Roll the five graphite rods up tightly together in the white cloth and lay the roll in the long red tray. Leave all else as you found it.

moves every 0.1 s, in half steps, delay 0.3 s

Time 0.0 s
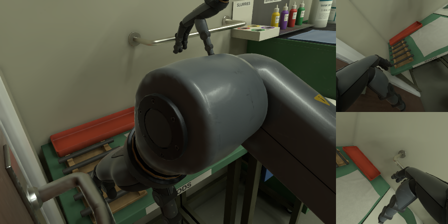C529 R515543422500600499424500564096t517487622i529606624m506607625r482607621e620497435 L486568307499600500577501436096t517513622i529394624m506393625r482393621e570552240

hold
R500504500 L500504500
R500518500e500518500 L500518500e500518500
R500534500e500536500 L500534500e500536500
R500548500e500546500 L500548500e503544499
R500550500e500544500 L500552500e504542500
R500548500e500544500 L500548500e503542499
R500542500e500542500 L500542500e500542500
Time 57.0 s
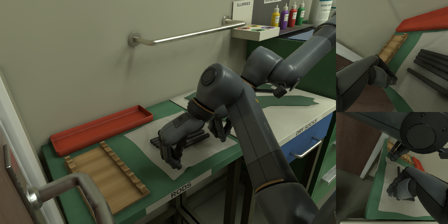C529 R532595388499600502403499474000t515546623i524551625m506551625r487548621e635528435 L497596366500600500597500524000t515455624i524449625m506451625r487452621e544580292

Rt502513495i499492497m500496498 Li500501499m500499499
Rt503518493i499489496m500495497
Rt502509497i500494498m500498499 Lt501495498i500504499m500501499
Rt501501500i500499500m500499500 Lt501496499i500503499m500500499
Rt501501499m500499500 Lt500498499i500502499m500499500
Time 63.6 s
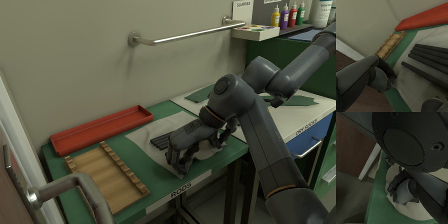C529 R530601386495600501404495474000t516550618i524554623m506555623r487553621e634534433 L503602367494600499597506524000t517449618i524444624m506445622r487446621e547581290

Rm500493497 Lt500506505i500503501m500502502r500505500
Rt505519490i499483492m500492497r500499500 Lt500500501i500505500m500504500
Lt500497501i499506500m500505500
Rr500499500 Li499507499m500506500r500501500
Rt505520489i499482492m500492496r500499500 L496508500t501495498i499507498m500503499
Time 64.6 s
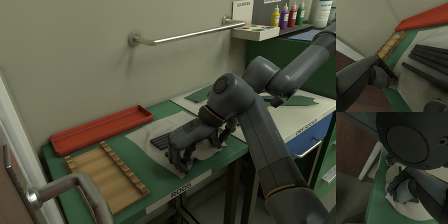C529 R530601386495600501404495474000t515550619i524553624m506554623r487550621e634534433 L502602367495600499597505524000t516456624i524447626m506450625r487452621e547581290

L497482501t501523500i502478501m500478500r498477501
Ri499482491 L499478502t501531501i502477500m500478501r498477500
L502482504t500529501i502482499m500485500r499486499
L505486508i501490499m500489500r499491499
L507490511r499494499
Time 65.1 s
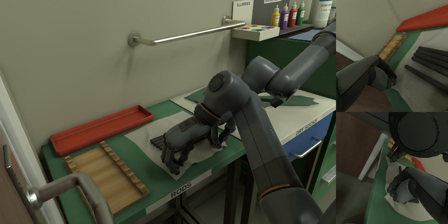C529 R530601386495600500404495474000t515550619i524553624m506554624r487549621e634533433 L500599366495600499597505524010t517463623i525437626m506436625r486435622e545581289

L509492512m500495500
L508496510
L506500509
L505502508499500502500
L506502506i500499499
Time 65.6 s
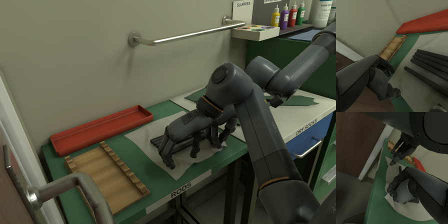C529 R530601386495600500404495474000t515550619i524553624m506554624r487549621e634533433 L502596368495600499597505524048t516485624i526422625m506421625r485421621e545581292

L506502506499500502500
L504504505501500503500
L502502504501500503500
L502502501499500502500
hold
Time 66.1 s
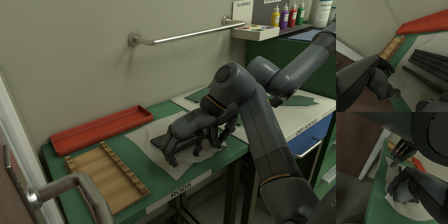C529 R530601386495600500404495474000t515550619i524553624m506554624r487549621e634533433 L503596370493600498597507524049t516486624i526421624m506421625r484420621e545581294

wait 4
L497502501
hold
hold
hold
L497508501
L497516501499500497500
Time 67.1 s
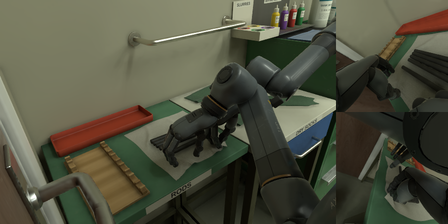C529 R530601386495600500404495474000t515550619i524553624m506554624r487549621e634533433 L503597370492600498597508524049t516486624i526421624m506421625r484420621e545581294

L496520500500500496500
L496520500
L497520501501500498500
L498518499501500498500
L498512499
Lt501498500i500503500m500503500r500503500
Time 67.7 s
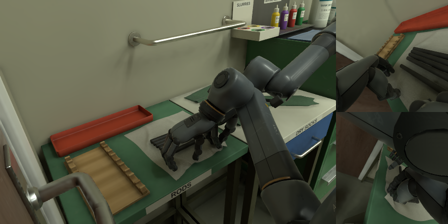C529 R530601386495600500404495474000t515550619i524553624m506554624r487549621e634533433 L503600370494600498597506524049t516486624i526421624m506421625r484420621e546581293

Lt501495500i500502500m500502500r501506500
L500510500t501488499i500506500m500503499
L500510500498500503500t502477496i499511499m500506499r500504500
L498510499497500505500t502475494i499513498m500507498r500503500
L498508499497500505500t503476493i499514497m500509498r500505500
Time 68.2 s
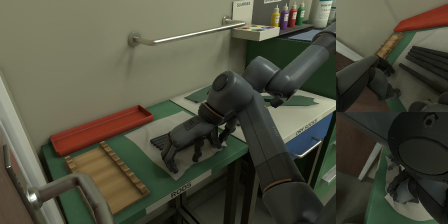C529 R530601386495600501404495474000t515550619i524553624m506554624r487549621e634534433 L503602370495600500597505524046t516485623i526423624m506423625r485423621e546581293

Lt501485496m500508499r501507500
L501502503500500504500t500495500m500506500r501507500
Lt499502502i500502500m500504500r501506500
L502500501499500502500t499504503i500501501m500503501r500505500
L500500500499500502500t499506503i500499502r500504500
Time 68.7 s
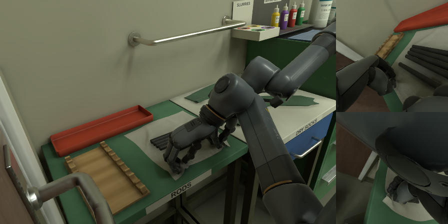C529 R530601386495600500404495474000t515550619i524553624m506554624r487549621e634534433 L503603370493600498597507524003t519455617i525440622m506433622r485431621e546581292

Lt499506503i500498502r500504500
Lt500506502r500504500
Lt500506503
Lt499507502r500502500
Lt499507502i500499500m500500501
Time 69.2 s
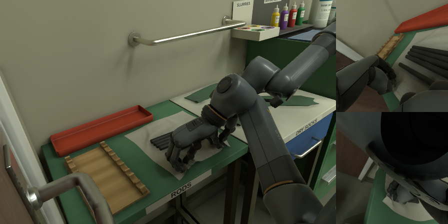C529 R530601386495600501404495474000t515550619i524553624m506554624r487549621e634534433 L503603370490600498596510524003t518458620i525440623m506438623r486439621e546581292

Lr500501500
Lt499507502r500499500
L502506501i500500501m500501501r500496500
Lt500503501m500501499r500500499
Lt500498500i500503499m500503499r500502500
Lt500494499i500506498m500503499
Lt501493498i500506498m500503499
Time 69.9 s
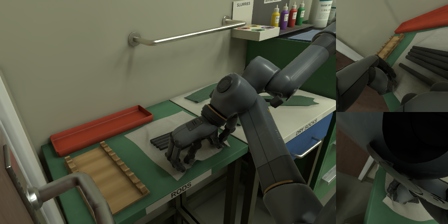C529 R530601386495600501404495474000t515550619i524553624m506554624r487549621e634534433 L503602370490600498596510524007t518461621i525438625m506438625r486440621e546581292

Lt502486494i499509497m500505498r500501500
Lt503481491i499511495m500507497r500502500
Lt503480489i499513494m500507497
L500504500t503481490i499514494
Lt504481490m500505498r500501500
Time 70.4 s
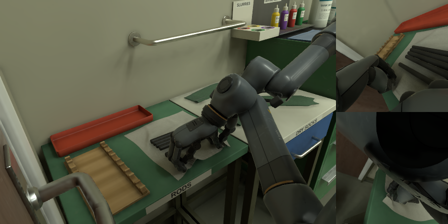C529 R530601386495600501404495474000t515550619i524553624m506554624r487549621e634534433 L503603370490600498596510524000t518452619i524444623m506445622r487443621e546581292

Li499515494r500501500
Lt500509506i500499502m500500503r500505500
Lt500508506i500500502r500505500
Lt500505504i500501501m500502502r501506500
Lt500500502i500505500m500504500
Li499506500m500505500
